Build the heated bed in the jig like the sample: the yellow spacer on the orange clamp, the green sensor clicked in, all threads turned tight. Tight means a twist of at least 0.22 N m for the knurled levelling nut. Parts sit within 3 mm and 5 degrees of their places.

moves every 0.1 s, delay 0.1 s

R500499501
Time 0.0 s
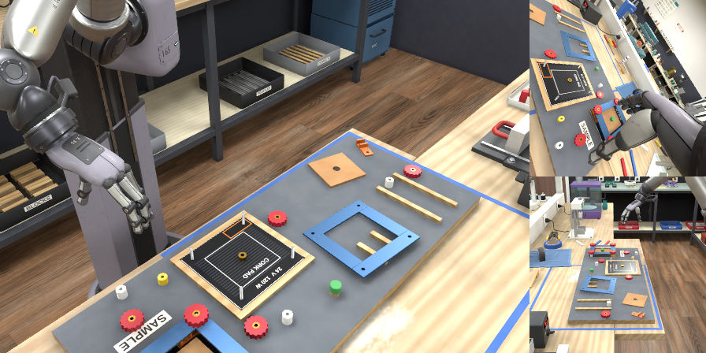C538 R450609375500600500594500466081t513490603i518589604m503590605r489590602e442534446

Rm500499500
Ri498500500m500484499r500491501
Ri496500500m500463488r500464495
Ri496500500m501453468r502446473
Ri497500500m502464463r502456456
Rm502483472r502479460
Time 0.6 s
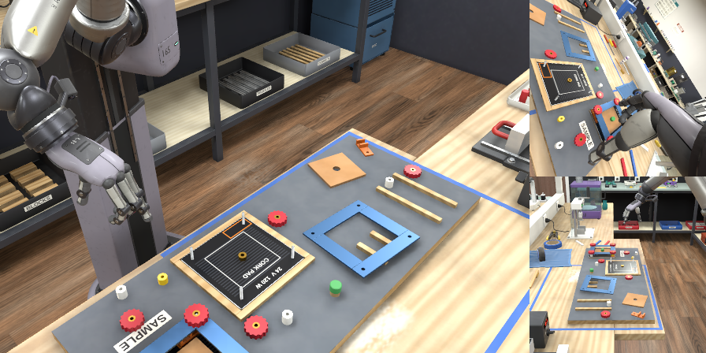C538 R450609375500600500594500466063t513490603i514589604m504541578r491537578e442534446

hold
Rm500498494
Rt500501500m500500496r500501497
R506499507t500509501i500492501
R514499515500499500500t500513501i500489501r500500499
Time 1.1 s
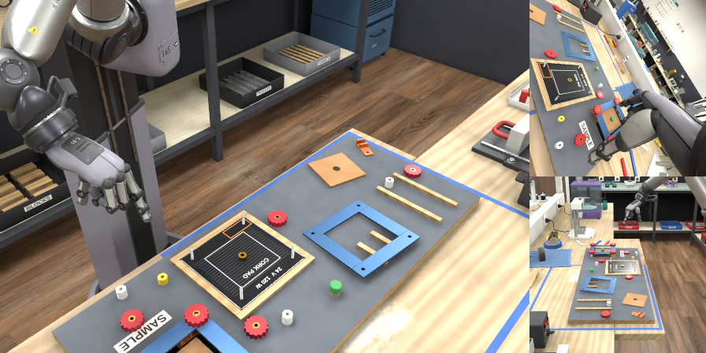C538 R451609376500600500594500466057t513492604i513587605m505536563r491534556e442534447

R527499528500497500500t500515501i500487501
R538499540500496500500t500513500i500487500
R547499548500495500500i500492500e520490540
R550499552500494500500t500514499i500486499m500500499r500500499e519492543
R551499552500493500500t500504500i500497500m499500500r501500500e517494544
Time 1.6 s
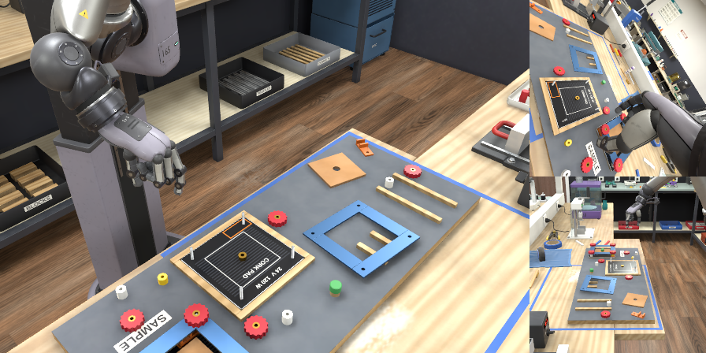C538 R470609395500600500596500473025t513513604i513565605m505537562r491534555e450530461

R550500552500492500500t501512499i501487499m500500499r500500499
R551500552500491500500t502527492i503473492m500500498r500500498
R551501552500491500500t500498500i500502500m500500501r500500501
R551501552500491500500m500500501r500500501
R550503552501491500500e505502534
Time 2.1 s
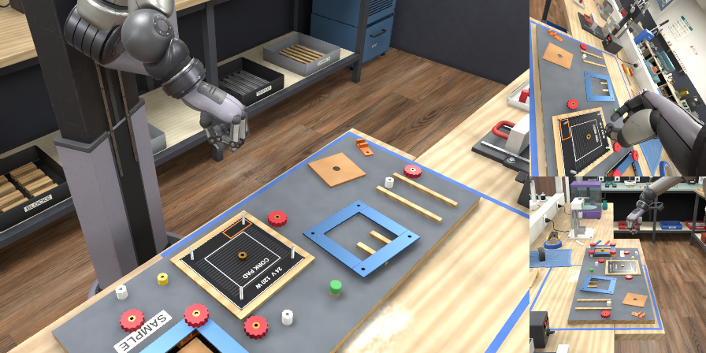C538 R490609415500600499599500484014t513521603i514559604m505536562r492533555e457531481

R550504552501490499500i499507501e492496522
R549505552500490499500e485492512
R549506552500490499500e484492503
R550507551500490500500e490494497
R550508551500490500500e497498493
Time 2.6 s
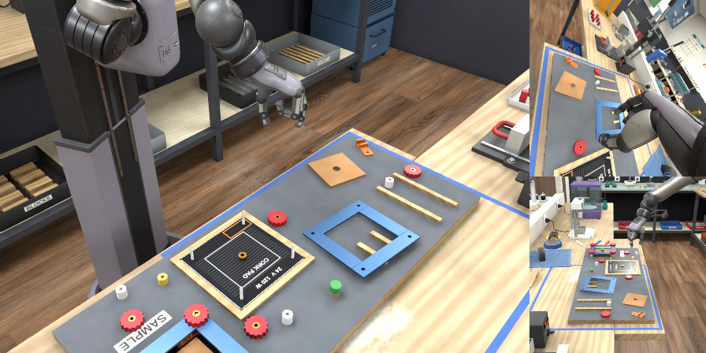C538 R512612438499600500600501499026t513513604i513566605m505537562r492534555e453529487

R550510551500490499500e504501491
R550514551500490499500e510505490
R549517551500490499500e517510489
R548521549500491499500e524515491
R547525548500492499500e528519491
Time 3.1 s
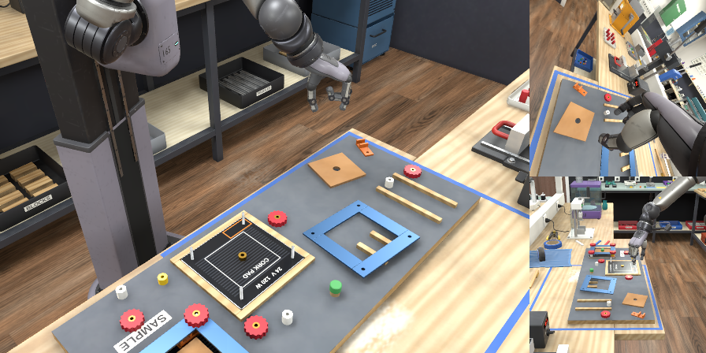C538 R536620463500600499599500516026t513513604i513566605m505537562r492534555e459532484

R545531546500492499500e533524494
R542538544500492500500e535530492
R536545538500493500500e536534488
R529551530501494499500
R519548520501496499500
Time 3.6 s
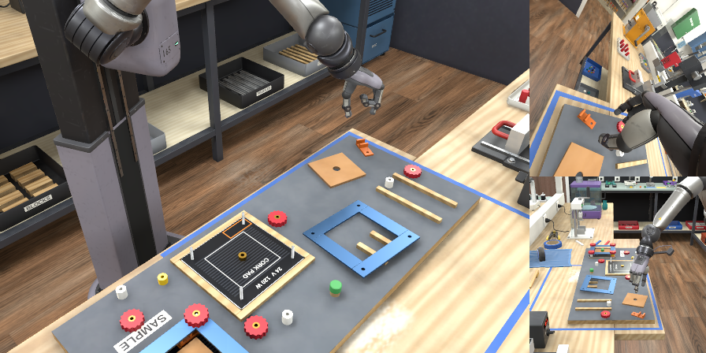C538 R552636479500600499597500526026t513513604i513566605m505537562r492534555e474545480

R510539510500497499500
R504527505
R501517502
R500511501500499500500
R500507501
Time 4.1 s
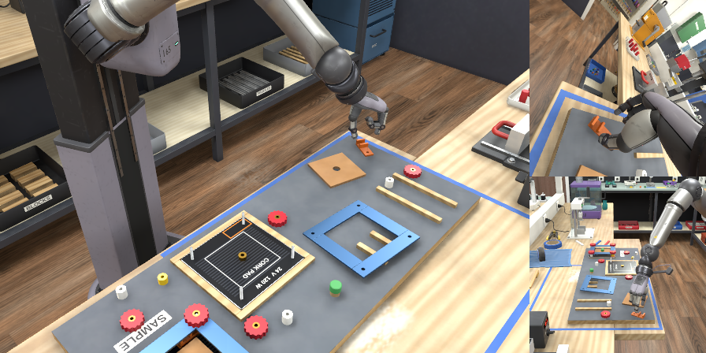C538 R555649482500600500596500529026t513513604i513566605m505537562r492534555e480553475

R500504501
R499503501
R499502500
R499502500
hold
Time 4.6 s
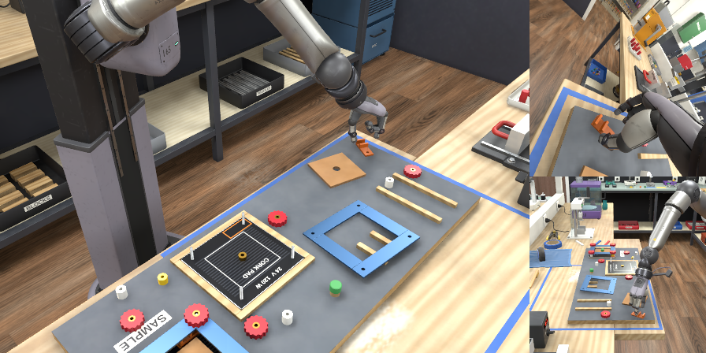C538 R555651482500600500596500529026t513513604i513566605m505537562r492534555e481555474

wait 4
R499499501
R499498502
hold
hold
hold
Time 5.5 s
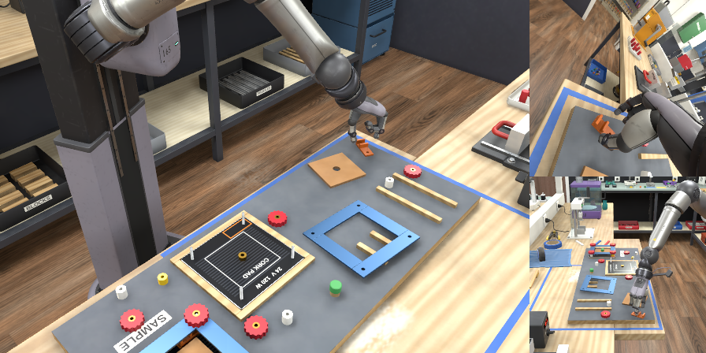C538 R555651482500600500596500529026t513513604i513566605m505537562r492534555e481555474

R499500500t500501500i500499500
R499505500t500505500i500495500
R499510500
R500512500t500505500i500495500
R500511500t500504500i500495500
R500507500t500503500i500494500
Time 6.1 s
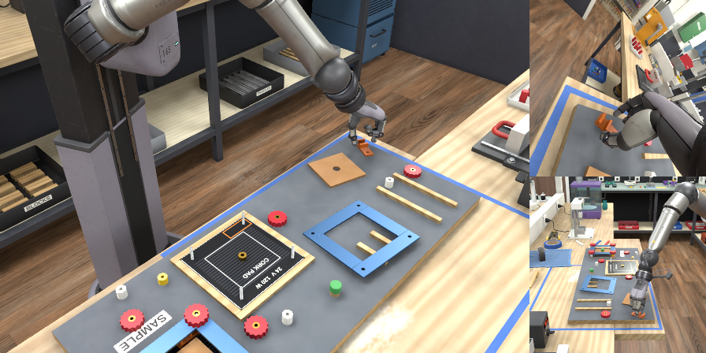C538 R555654482500600500596500529017t513519604i513560606m505536562r492534555e482557472

Rt500503500i500494500
Rt500503500i500494500
Rt500504500i500494500
Ri500494500
hold
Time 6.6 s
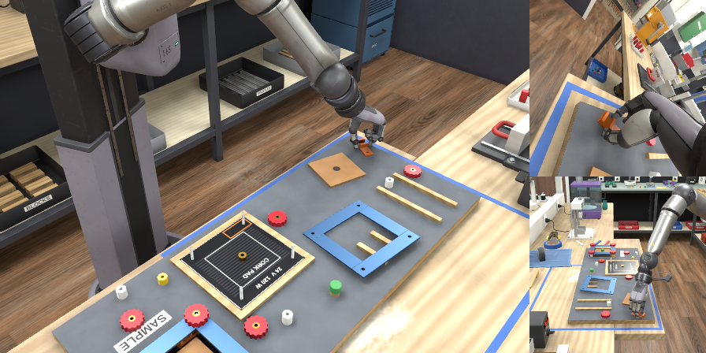C538 R555655482500600500596500529010t513522604i513553606m505537562r492534555e482558471

Rt500504499i501494498
Rt501510497i502489496m500500498r500500498
Rt501515495i503486494m500500497
Rt501515496i502487495r500500497
Rt501515496i502486495m500500497
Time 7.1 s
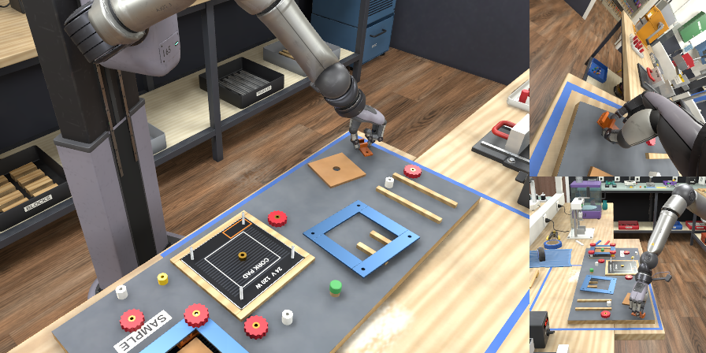C538 R555655482500600500596500529008t513523604i514550605m505537560r492534554e482558471

Rm500500497r500500498
Rr500500498
hold
Rm500500497r500500498
R499498501500499500500
R496489498500496500500r500501498
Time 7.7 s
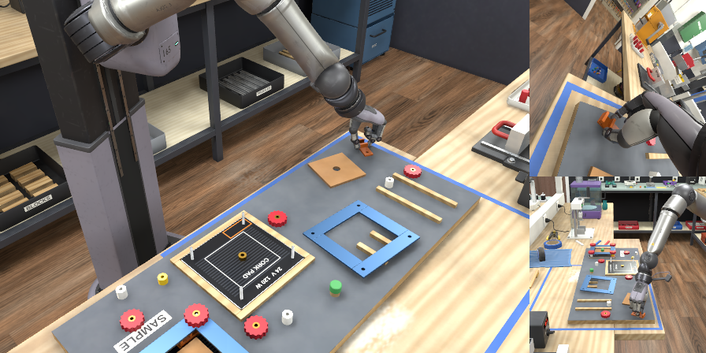C538 R555655482500600500596500529008t513523604i513551605m505537556r492534550e482558471

R491478494500492500500m500501498r500501498
R480473483500485500500e483479484
R469474472500478500500e478479469
R461482463500471500500m500500499r500501499e476484460
R459488460500467500500e478491462
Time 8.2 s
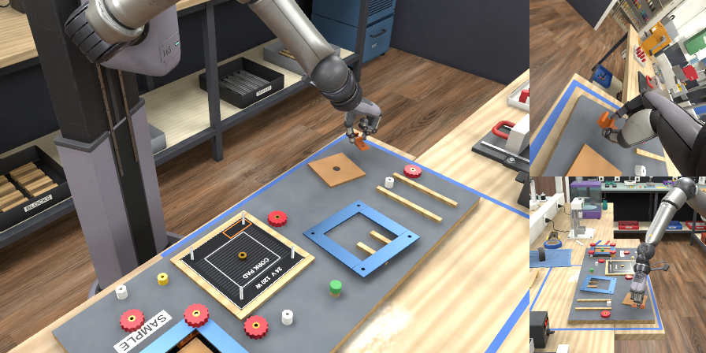C538 R548647475500600500588500548008t513523604i513551605m505538553r492535548e475550462

R459493461500465501500e482497466
R459496463500464501500
R460498463500463501500e491504479
R461500463500462501500e499507490
R462500464500461501500e506508500
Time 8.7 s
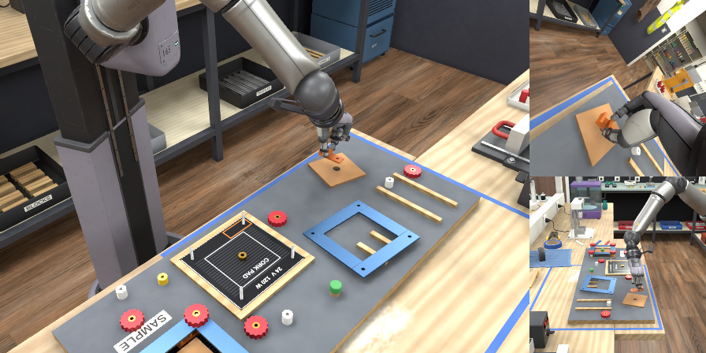C538 R530644457501600500550500587008t513523604i513551605m505538553r492536547e469550450

R462500465500461500500e510508506
R462499465500461500500e512509509
R462499465500462500500e514511510
R462499465499462501500e515512511
R461499464499462501500e515513512
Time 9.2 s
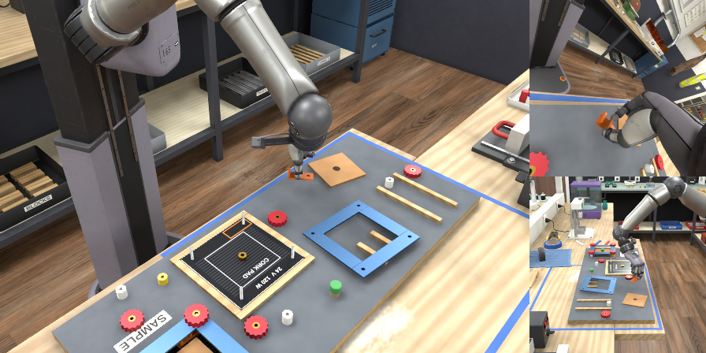C538 R513644441501600501492499600008t513523604i513551605m505538553r492536547e474554453

R461499463499463500500e515514512
R459499462500465500500e514514512
R459499462500469500500e513514511
R460499463500472500500e512515510
R466500469499479500500e510514507
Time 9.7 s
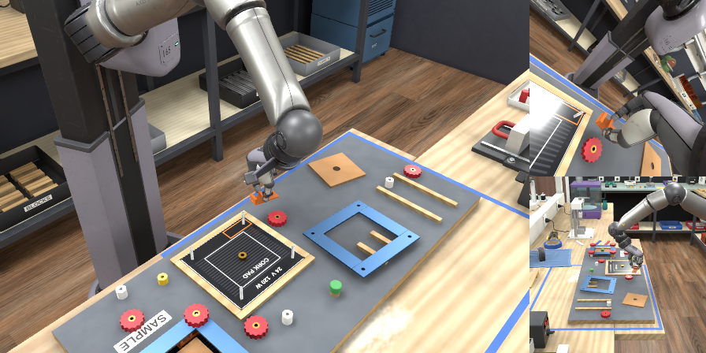C538 R493644422501600501439500580008t513523604i513551605m505538553r492536547e479560458

R474499477499485500500e508511505
R485500487499492501500e506509504
R493502495e505508503
Re504507502
R500502501
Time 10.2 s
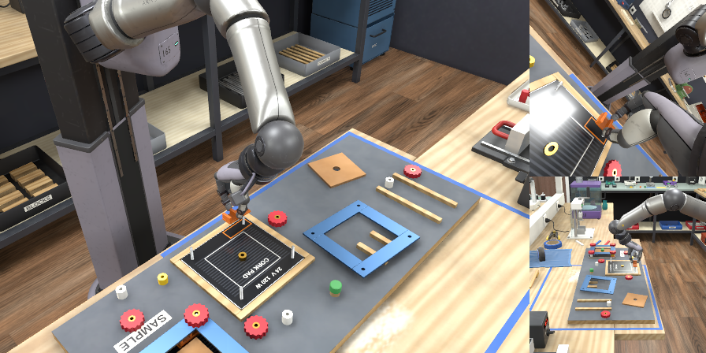C538 R486645415500600500429500571008t513523604i513551605m505538553r492536547e482564459

R500501501
R500501501
hold
R500500502
hold
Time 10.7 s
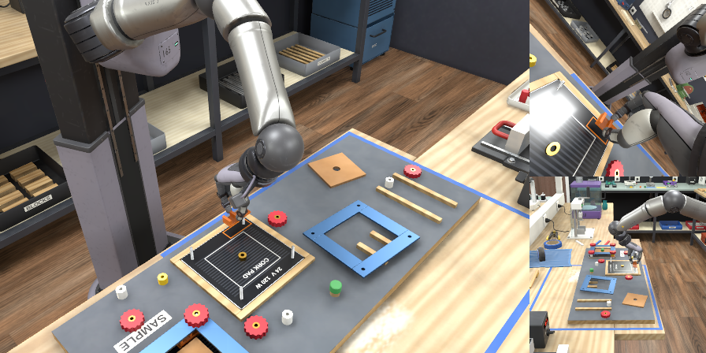C538 R486646415500600500429500571008t513523604i513551605m505538553r492536547e482565460

hold
hold
hold
hold
R499498502
hold
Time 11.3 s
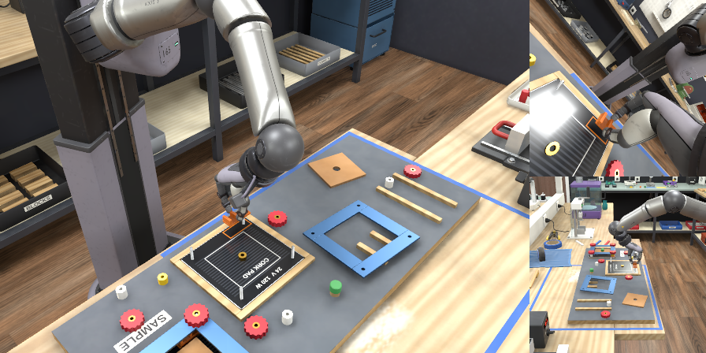C538 R486646415500600500429500571008t513523604i513551605m505538553r492536547e482565460

R499499503
hold
R500501502
R500502501
R500503501
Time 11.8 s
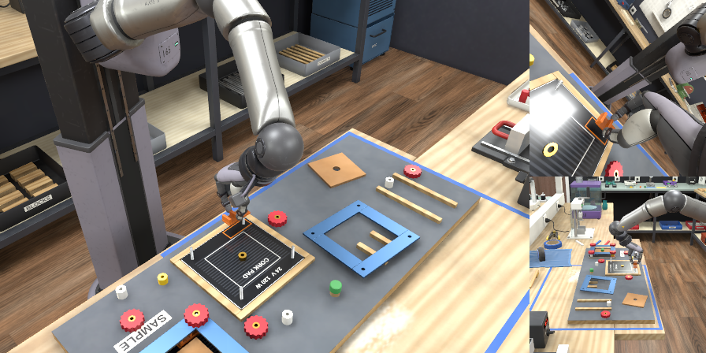C538 R486646416500600500429500571008t513523604i513551605m505538553r492536547e482565460

R499503501
R499502501
R499501501
Rt502515496i502486495r500501500
R500500502
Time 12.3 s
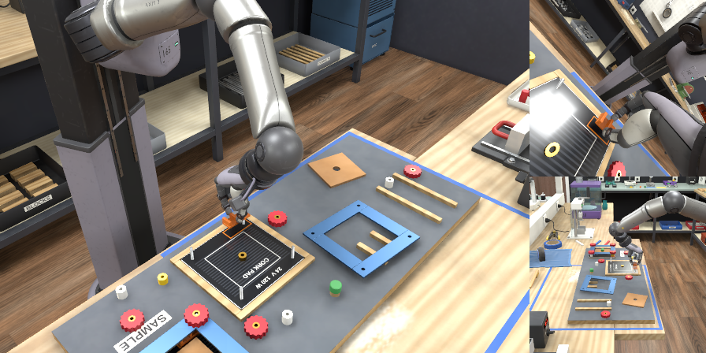C538 R486647415500600500429500571008t513523604i513551605m505538553r492536547e482566460

hold
hold
hold
hold
R500500501500499499500
R500501501
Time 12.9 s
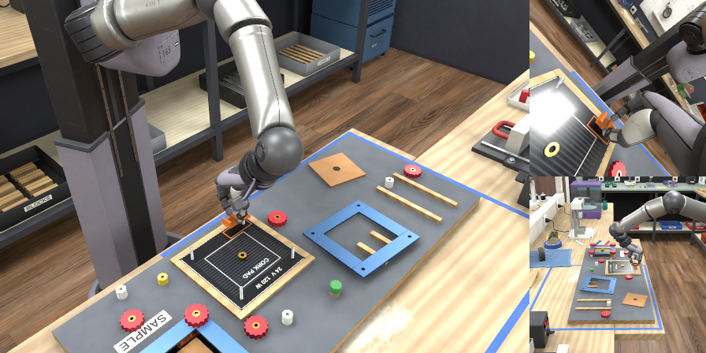C538 R486647416500600500429500571008t513524604i513551605m505538553r492536547e483566460

R500503501500498500500
R500505501
R500506501500498500500
R500506501
R500506501
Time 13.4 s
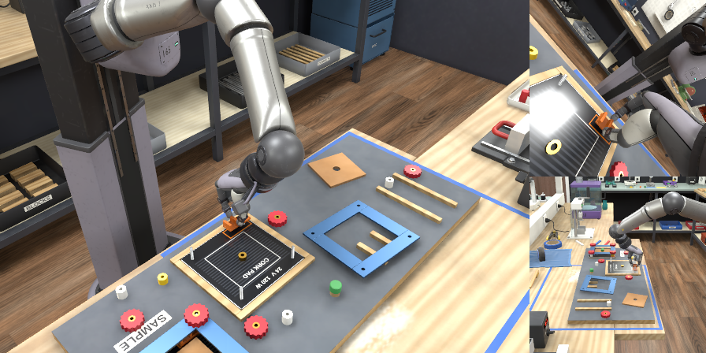C538 R486650415500600500427500569008t513524604i513551605m505538553r492536547e483567459

R499505501
R499504501
R500503502
R500502502
hold
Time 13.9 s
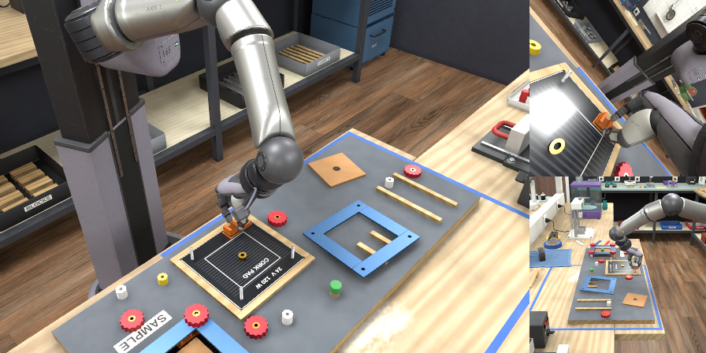C538 R486652415500600501427500569008t513523604i513551605m505538553r492536547e483569459

hold
Rt501511497i502490497
R500499501t500504499i500496499
R500498501t500499500i500501500
R499497501500501500500t500498500i500502500
R498492500500506500500t500497500i500503500
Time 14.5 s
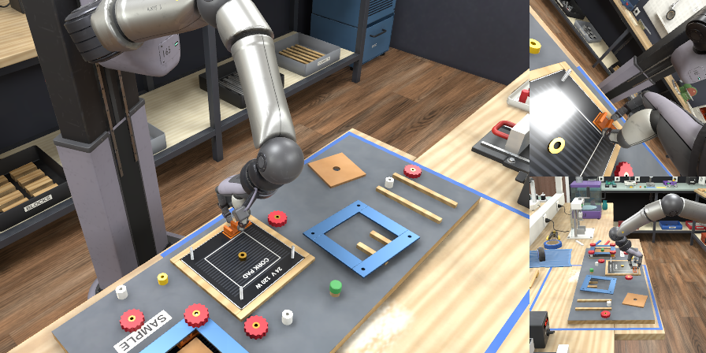C538 R486652415500600501427500569011t513522604i513553606m505538553r492536547e483568459

R496487497500513500500t500496500i500504500
R491484492500525500500t500492500i500511500m500499504r500498503
R486485487500536500500t500495500i500509500r500499504
R483488484500543500500m500500505r500499504
R482492483500546500500m500500505r500499505
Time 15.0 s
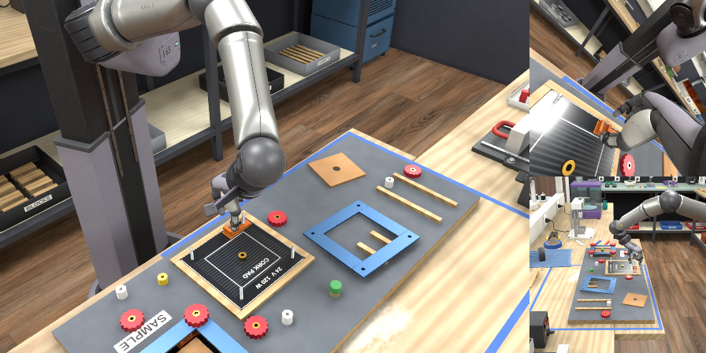C538 R482646411500600500460500592022t513515604i513563606m505537557r492535551e479565452

R483495484500547500500m500500505
R484496485500548500500m500500504r500499503
R484496485500548500500
R484497486500548500500r500500501e481489483
R485498486500548500500e482488486
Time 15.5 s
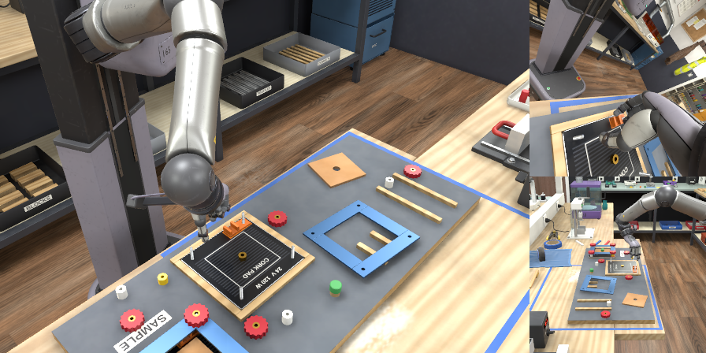C538 R475645403501600500540500592023t513515604i513563606m505537562r492534555e471562442

R485499486500548500500e483488489
R485499486500548500500
R485499486500548501500
R485499485500548501500
R484500485500547500500
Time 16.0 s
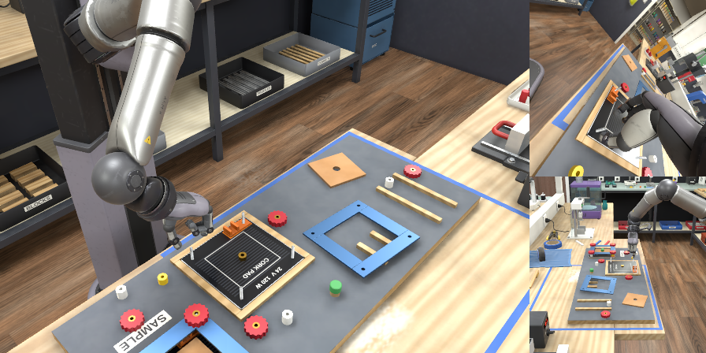C538 R468645396500600501592500540023t513515604i513563606m505537562r492534555e465557439

R483501484500547500500
R483502483500546500500
R483504483500544501500
R484506484499540501500
R487509488499531500500
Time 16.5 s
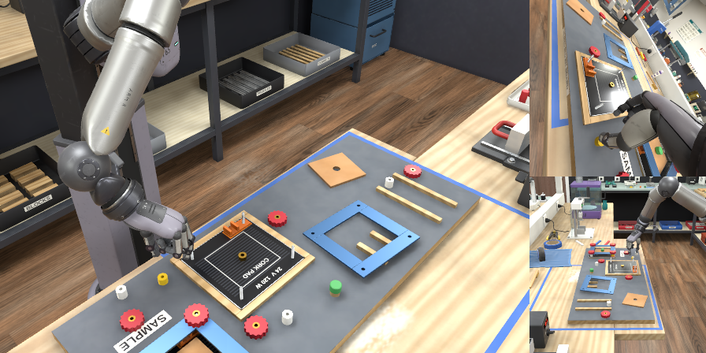C538 R461647388500600501596500473023t513515604i513563606m505537562r492534555e463554440

R491510492499522500500
R495509497500512500500
R499507499
R500504501
R500502501
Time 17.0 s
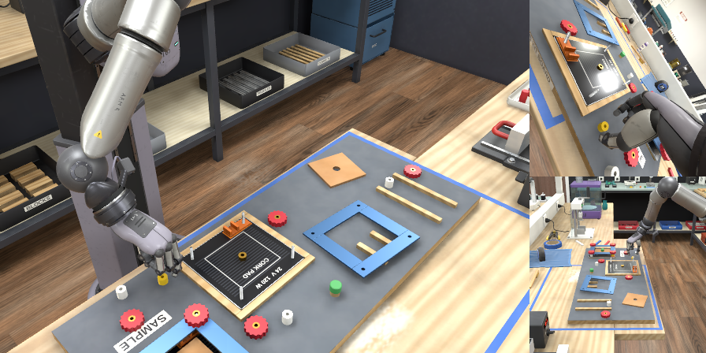C538 R459650386500600501591500459023t513515604i513563606m505537562r492534555e463555439

R500501501
hold
hold
hold
R499503501t500504500i500495500
R499508501t500505500i500494500
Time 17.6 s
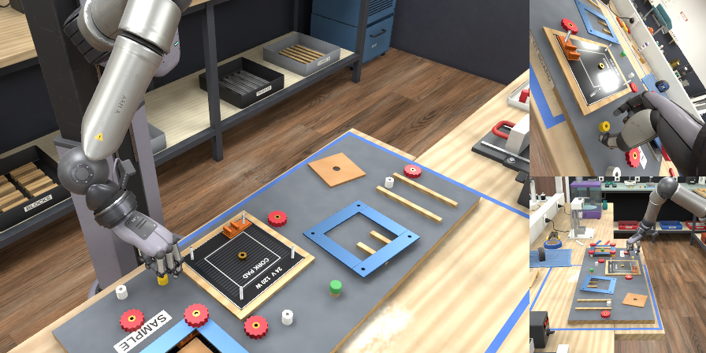C538 R459651386500600500591500459022t513515604i513563606m505537562r492534555e463556438

R499511500499500500500i500494500
R500510500t500504500i500494500
R500506501t499504500i500494500
R500503502t499504500i500494500
Rt499504500i500493500
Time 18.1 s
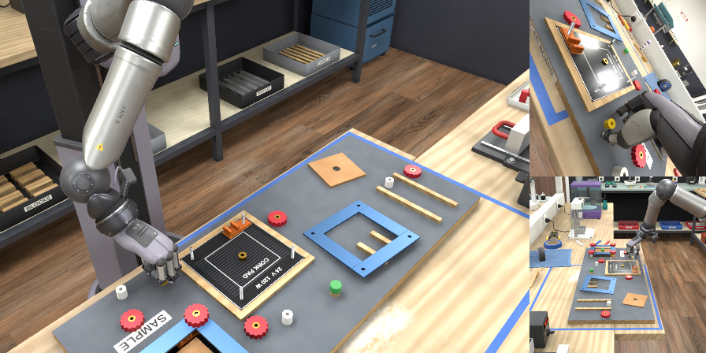C538 R459655386500600500591500460011t513522604i513553606m505537562r492534555e463558436

Rt500504500i500493500
Rt500504500i501493500
Rt500501500i500496499
Rt500505498i501493497
Rt501510497i502489495m500500497r500500498
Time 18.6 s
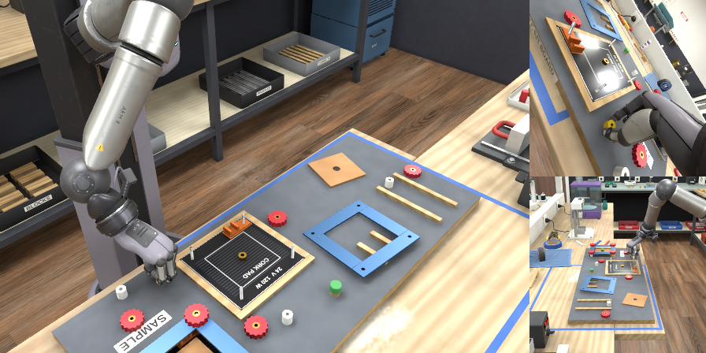C538 R459655386500600500591500459006t512523605i513546606m505537562r492534555e463558436

Rt502514496i502490495
Rr500500497
Rt502516496i502488496m500500497
Rr500500498
Rt501514496i502486495m500500497r500500498
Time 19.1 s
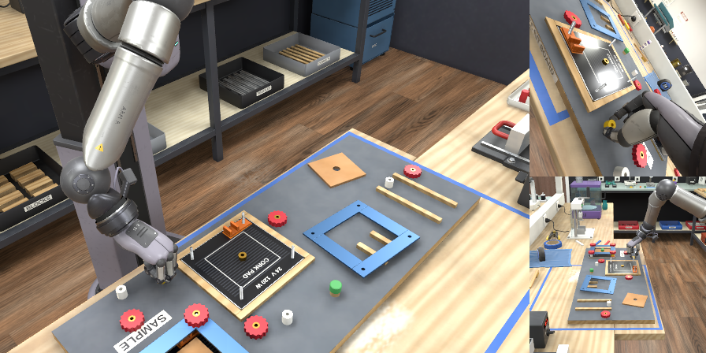C538 R459655386500600500591500459004t513526604i513548606m505537557r492534552e463558436

hold
Rt501512497m500500498r500500498
R500497501
R501486502m500500498r500500498
R504474505
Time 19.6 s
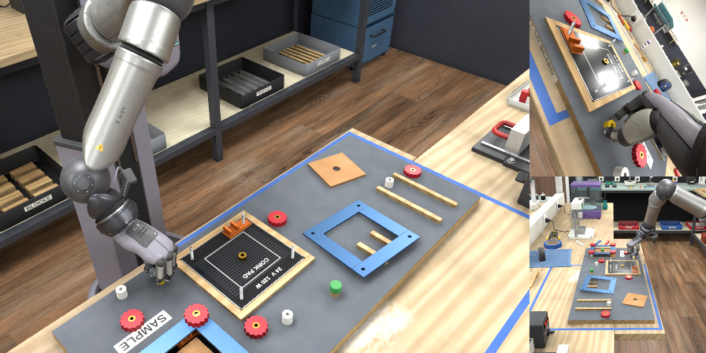C538 R459654386500600500591500459005t512525605i513547606m505537555r492534549e463557437

R519469519
R535473535m500501498r500501499
R548482548
R553491553
R553496553
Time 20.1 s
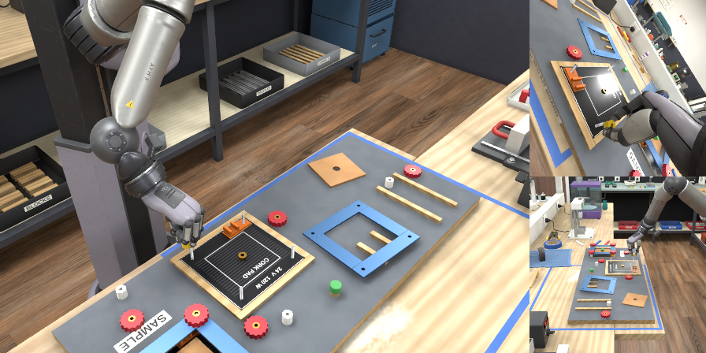C538 R474644401500600499591500459005t512525605i513547606m505538552r492535548e470548456

R550499551t502514496r500501499
R541500543e506492541
R531500532e498490525
R518501519e496493510
R508503508
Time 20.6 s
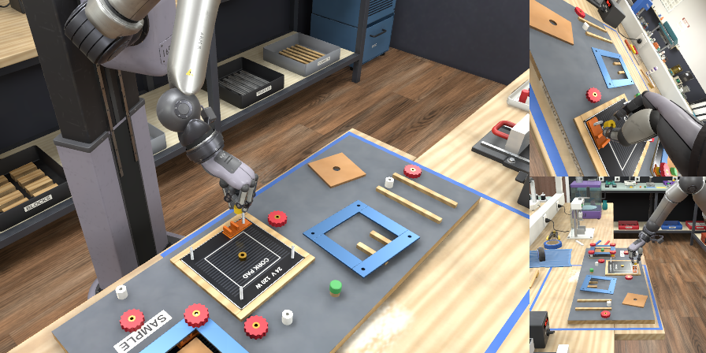C538 R491644418500600499591500459005t512525605i513547606m505538552r492536547e473544473

R502504502
hold
R500501501
hold
hold
hold
